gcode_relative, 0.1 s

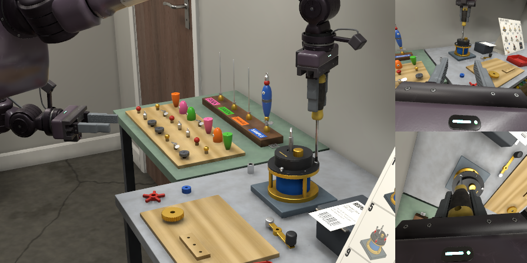R 523 -498 230, 0 0 -100, -99 -16 0, 33. L 297 -77 159, 50 -87 1, -87 -50 0, 49. Base. Camera -629 -1207 693, 69 63 -36, 67 -75 -4

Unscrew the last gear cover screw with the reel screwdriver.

T1 G91 G1 X-0.4 Y-0.5 Z0.1 A-0.2 B-0.1 C12.6 S0.0
